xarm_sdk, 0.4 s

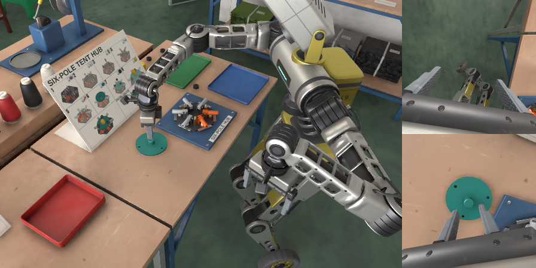R 545 -71 71, -1 0 -100, -17 -99 0, 40. L 271 377 240, 0 0 -100, 60 -80 0, 110. Base. Camera 558 859 997, -15 -68 -71, -98 18 4
right.set_servo_cartesian([544.6, -71.4, 70.7, 179.8, 0.4, -9.6])
right.set_gripper_position(312)
left.set_servo_cartesian([271.2, 377.2, 240.1, 180.0, 0.0, 37.0])
left.set_gripper_position(850)
base.move(0.0, 0.0, 0.0)

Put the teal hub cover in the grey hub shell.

right.set_servo_cartesian([546.1, -71.7, 56.4, 180.0, -0.2, -9.6])
left.set_servo_cartesian([270.8, 377.3, 240.2, 180.0, 0.1, 37.1])
